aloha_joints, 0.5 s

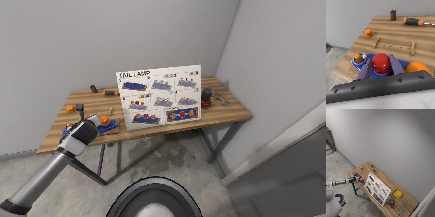R joints -106 85 94 134 149 64 -71, 673 306 76, 73 42 -53, 49 -87 -1, 49. Torso joints 545. Base. Camera 250 -13 539, 69 -11 -71, -16 -99 0
[-1.842, 1.489, 1.633, 2.343, 2.601, 1.123, -1.232, 0.44, 0.545, 0.000, 0.000, 0.000]

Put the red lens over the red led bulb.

[-1.843, 1.488, 1.633, 2.344, 2.602, 1.123, -1.233, 0.58, 0.545, 0.000, 0.000, 0.000]
